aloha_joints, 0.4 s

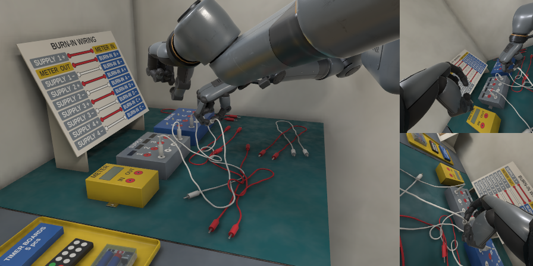R joints 8 51 -41 130 14 -61 26, 490 -138 107, 18 -12 -98, 83 56 9, 0, tips 15 35 108, 25 56 110, 6 45 63, -14 43 56. L joints 34 92 -55 137 25 -13 56, 502 118 260, 30 -33 -89, -63 64 -45, 7, tips 17 -30 108, 25 -63 109, 6 -44 75, -13 -40 66. Torso joints 702. Base. Camera 252 762 424, 26 -90 -35, -96 -28 0
[0.587, 1.607, -0.964, 2.394, 0.435, -0.219, 0.972, 0.07, 0.017, -0.030, 0.108, 0.025, -0.063, 0.109, 0.006, -0.044, 0.075, -0.013, -0.040, 0.066, 0.145, 0.887, -0.719, 2.265, 0.246, -1.066, 0.461, 0.00, 0.015, 0.035, 0.108, 0.025, 0.056, 0.110, 0.006, 0.045, 0.063, -0.014, 0.043, 0.056, 0.702, 0.000, 0.000, 0.000]

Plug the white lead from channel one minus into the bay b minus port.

[0.589, 1.607, -0.965, 2.394, 0.436, -0.220, 0.971, 0.08, 0.017, -0.030, 0.108, 0.026, -0.063, 0.109, 0.006, -0.044, 0.075, -0.013, -0.041, 0.066, 0.206, 1.044, -0.477, 2.161, 0.926, -0.995, 0.306, 0.00, 0.021, 0.057, 0.093, 0.023, 0.035, 0.093, 0.006, 0.044, 0.064, -0.013, 0.043, 0.056, 0.702, 0.000, 0.000, 0.000]
